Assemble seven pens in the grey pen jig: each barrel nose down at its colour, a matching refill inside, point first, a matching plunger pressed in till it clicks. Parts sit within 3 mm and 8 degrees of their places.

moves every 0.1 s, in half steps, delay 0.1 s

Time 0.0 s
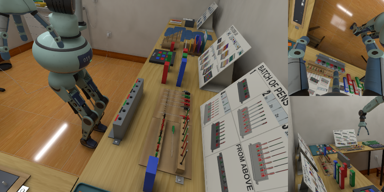C539 R415551367500600500528500596142t500418647i571541647m429541647e409451445

hold
B500499500
B501496500
B502492500
B502489501
B503485501
B504481501
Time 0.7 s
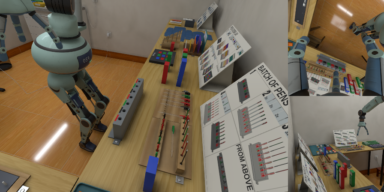C539 R415551364500600500528500596142t500418647i571541647m429541647e409451442

B504478501
B505475502
B505472502
B506469502
B507467502
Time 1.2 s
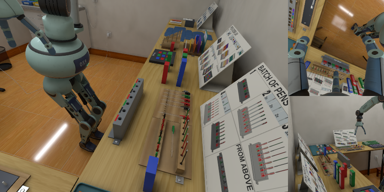C539 R415551351500600500527500596142t500418647i571541647m429541647e408451430

B507466502
B507464502
B507463502
B507462502
B508462502
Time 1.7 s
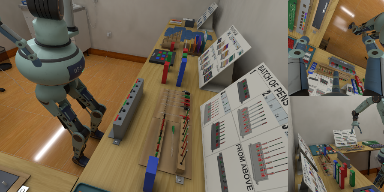C539 R414551332500600500526500596142t500418647i571541647m429541647e407451410

B508462502
B508462502
B507463502
B507464502
B507466502
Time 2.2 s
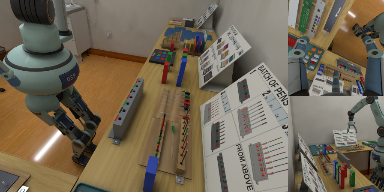C539 R414551311500600500526500597142t500418647i571541647m429541647e406451389

B506468502
B506470502
B506472502
B505475502
B504478501
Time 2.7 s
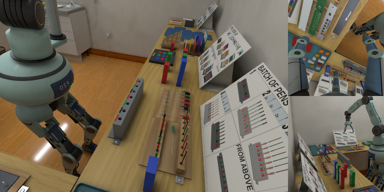C539 R414551293500600500525500597142t500418647i571541647m429541647e405451372

B503481501
B503485501
B503488501
B502492500
B501496500
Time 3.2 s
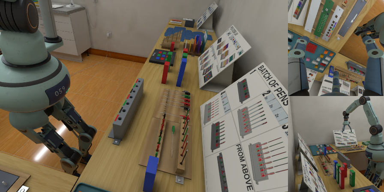C539 R414551283500600500524500597142t500418647i571541647m429541647e405451362

hold
hold
hold
hold
hold
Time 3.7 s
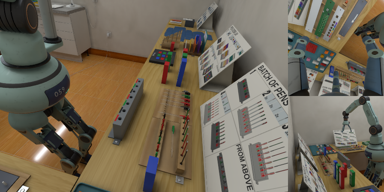C539 R414551283500600500524500597142t500418647i571541647m429541647e405451361

R522504515502518501500t500512500i490494500m510494500
R547510532505538503500
R566514546505554503500t500511500i491495500m509495500
R579516556505564505500t500507499i491495499m509495499
R586516560506568507500t500506500i491495500m509495500
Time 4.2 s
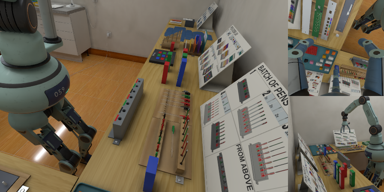C539 R422553288499600503548498588125t500430647i561535647m439535647e407451363

R586518560506568507500t500505500i491495500m509495500
R586518560504568507500t500506500i490494500m510494500
R583516559502566510500t500507500i490494500m510494500
R583516559500566510500t500508500i490494500m510494500
R586518560498566509500t500508500i490494500m510494500
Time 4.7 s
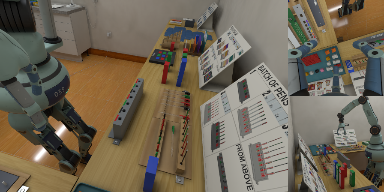C539 R446558305493599508591502542098t500439647i547527647m453527647e415451367

R586518560498566509500t500508500i490494500m510494500
R586516560496566509500t500508500i490494500m510494500
R585516558494566508500t500508500i489494500m511494500
R586516560494568508500t500511500i489494500m511494500
R585514558491568506500t500512500i489494500m511494500
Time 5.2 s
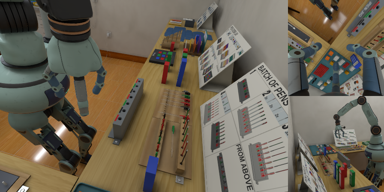C539 R469563322489599509597513481068t500451647i533519647m467519647e424454369

R585514558489568507500t500512500i489494500m511494500
R586512560489568505500t500512500i490494500m510494500
R586510562490570502500t500513500i495497500m505497500
R584508561490570500500t500513500i495497500m504497500
R584508561489572498500t500507500i498499499m502499499
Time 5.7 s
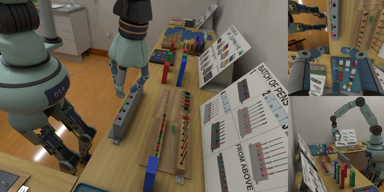C539 R492566338488599507565513425034t500469647i519511647m481511647e436459373

R586508560489574498500t500507497i488493495m512493495
R586508560489576496500t500504500i499500500m501500500
R583508559490574494500t500509497i490494495m510494495
R586506560490576494500t500516493i484491489m516491489
R583506559492578492500t500500501i504502502m496502502
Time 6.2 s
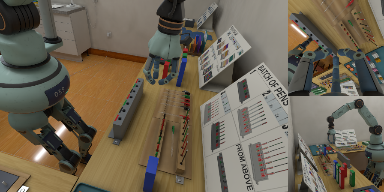C539 R516568355492600503502503400016t500481646i513507645m487507645e447465378

R583508559494578491500
R581514557496578491500i510507506m490507506
R576524552496572493500
R551534535499546494500
R529542520
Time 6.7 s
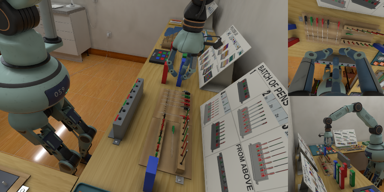C539 R538572371498600500436499423020t500481647i516509647m484509647e459476384

R512526506500504498500
R502510500
hold
hold
R500500500
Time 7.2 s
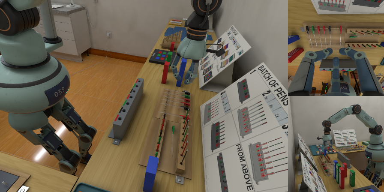C539 R542578373500600500430499429021t500481647i516509647m484509647e463480385

hold
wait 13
R506500488493478504500
R512502479484456510500
R514510472475440514500
R516518470471436515500
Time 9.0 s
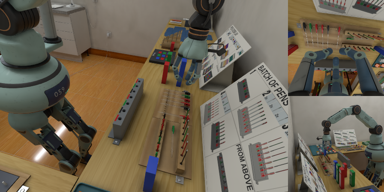C539 R543578371497600494442493419021t500481647i516509647m484509647e464482385

R512526479480454511500
R507534486489476507500
R504540491494490501500
R501544498
R500544500
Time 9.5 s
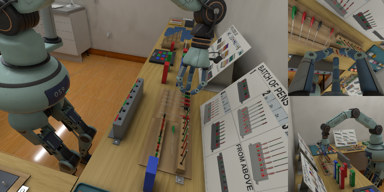C539 R545586365494597477476476406021t500481647i516509647m484509647e470490387

R500544500500500500500
R500544500
R500546500
R500546500
R500544500
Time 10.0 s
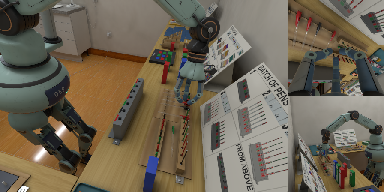C539 R545598365494597476476476406021t500481647i516509647m484509647e473496387

R500542500
R500538500
R500522500
hold
R500500500
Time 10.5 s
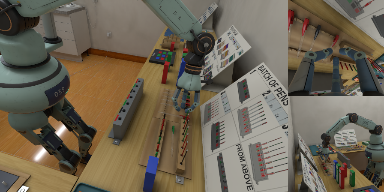C539 R545608365494597476476476406021t500481647i516509647m484509647e475501387

hold
hold
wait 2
R498522500
R496542501
R498542500
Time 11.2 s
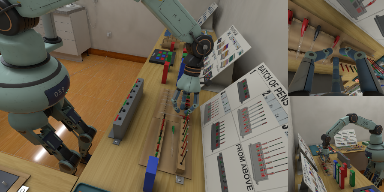C539 R545611365494597476476476406021t500481647i516509647m484509647e476502387

R500532500
R500528500
R500524500
R500516500
hold
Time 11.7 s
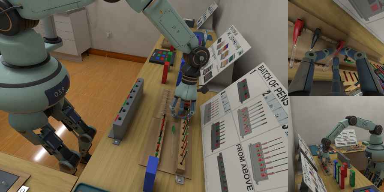C539 R545620365494597476476476406021t500481647i516509647m484509647e478508387

hold
Rt500505500i495497500m505497500
hold
Rt500505500m505497500
Rt500502499i497498498m503498498
Rt500505496i494496495m506496495
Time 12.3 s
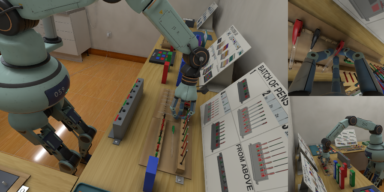C539 R545620365494597476476476406015t500485647i513508648m487508648e478508387

Rt500507496i492494494m508494494
Ri492495495m508495495
Rt500508497i493495497m507495497
hold
Ri496495498m504495498
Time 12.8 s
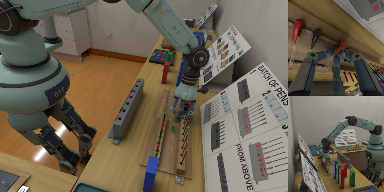C539 R545620365494597476476476406007t500485646i507507644m493507644e478508387

hold
R500490500
R500470500
R496454499501502498500
R491448496505504495500
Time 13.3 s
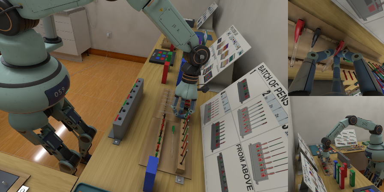C539 R545617365494597476476476406007t500485646i507507644m493507644e477506387

R482444494513512485500
R471444490524522470500
R462444488527530459500
R458446485525536455500
R454446486520540454500
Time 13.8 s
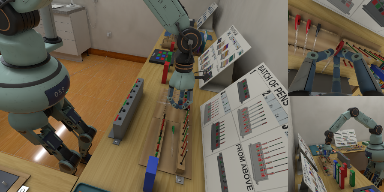C539 R540602364513599490459496409007t500485646i507506644m493506644e465484382

R450448489514542454500
R448450489506542455500
R442452487498544457500
R437458484490546459500
R430464481481546463500
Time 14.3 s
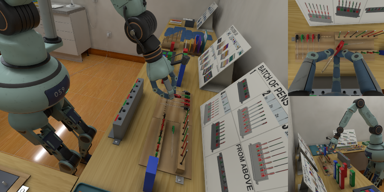C539 R527587360550586486432529432006t500485646i507506644m493506644e445463382

R425470476470546468500
R423476477463542474500
R423484479457540481500
R428490480450536489500
R430498481446534496500
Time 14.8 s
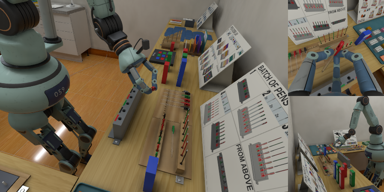C539 R507578353558559444419535453006t500485646i507506644m493506644e441459390

R434502482441532501500
R443506485440528508500
R448508488441528510500
R457508490446524508500
R467508491457520508500
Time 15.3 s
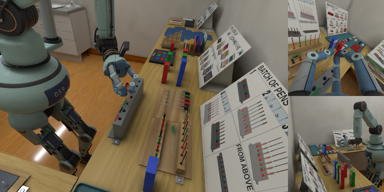C539 R488576347536520409407511465006t500485646i507506644m493506644e461476400

R480508494471514507500
R493506497
hold
R500502500
hold
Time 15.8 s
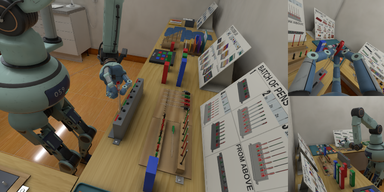C539 R482577345527500404404500473006t500485646i507506644m493506644e469489403

hold
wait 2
R501510498
R501520496
R501528496
R501532498
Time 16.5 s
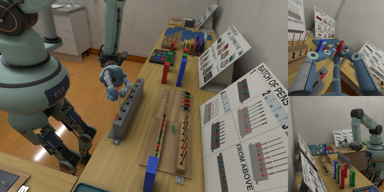C539 R483580345526500404404500474006t500485646i507506644m493506644e471491402

R500536500
R500538500
R500542500
R500544500
R500542500
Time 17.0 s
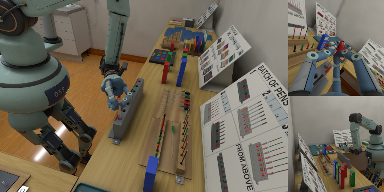C539 R483590345526500404404500474006t500485646i507506644m493506644e476502403

R500538500
R500522500500500500500t500505498i500497499m500497499
R502506500t500499499i506501501m495501501
Rt500496500i510503502m491503502
R500500500t500495500i510503502m490503502
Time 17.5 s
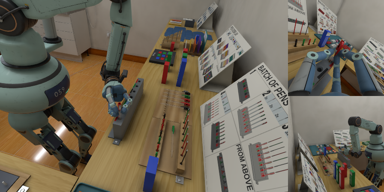C539 R483596345526500404404500474010t500484646i509507645m492507645e479510403

Ri509503502m491503502
Ri504502501m495501501
Ri501500500m499500500
Ri499500500
Rt500501500
hold
R499498502
R496490517
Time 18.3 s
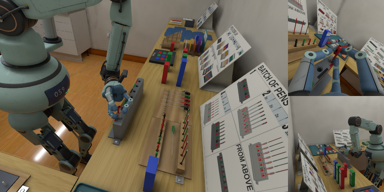C539 R483596345526500404404500474023t500481647i517510647m483510646e478510403

R493478532
R496456536
R505436530502500500500t500501500i499499500m501500500
R522432524516494496500t500501500
R539440520530490495500t500500501
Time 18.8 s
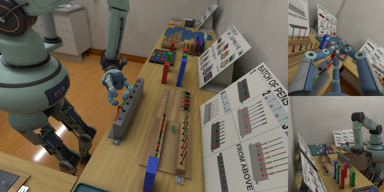C539 R483585352527502404404501473023t500481647i517510647m483510646e474499409

R553458516546484493500t500499500
R559478515560478494500
R565488516565474495500
R572492516563472498500
R576498519561468504500
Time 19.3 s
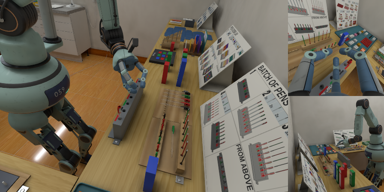C539 R499579357545544422411522461022t500481647i516509647m484510646e453468402

R584504524560462511500
R584512526553456516500
R584520526546450522500
R580528525539448528500
R578534525534444531500
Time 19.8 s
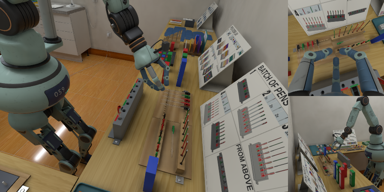C539 R522583366555579473425533443022t500481647i516509647m484510646e441459389

R571536524528444532500
R569538525521442536500
R568540525513442538500
R566548526509440537500
R559552525502442536500
